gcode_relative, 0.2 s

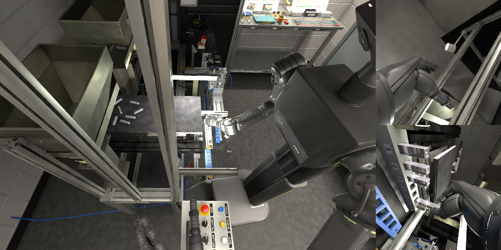R 271 -363 921, -16 -80 -58, 99 -17 -5, 1, tips 14 29 104, 13 49 105, 6 37 56, -9 35 50, -18 34 45. L 548 194 1457, 15 -98 13, -88 -19 -43, 81, tips 13 10 103, 18 -89 104, 3 -89 105, -11 -90 102, -24 -88 86. Base. Camera 533 235 1793, -11 -55 -83, -99 17 2

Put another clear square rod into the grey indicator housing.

T1 G91 G1 X-0.1 Y0.0 Z-4.1 A0.0 B0.0 C0.0 S0.0
